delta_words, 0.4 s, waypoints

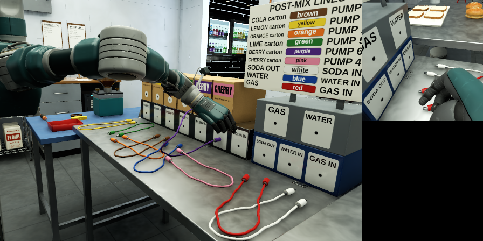R 164 221 843, 51 77 38, 59 0 -80, 14, tips 15 26 124, 15 68 126, 6 43 74, -10 40 66, -22 39 59. Base. Camera 1195, 1 23 97, 100 -3 0

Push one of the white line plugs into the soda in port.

R right 69 down 25 near 134 ccw 2 close 1t500500500i500500500m500500500r500500500l500500499
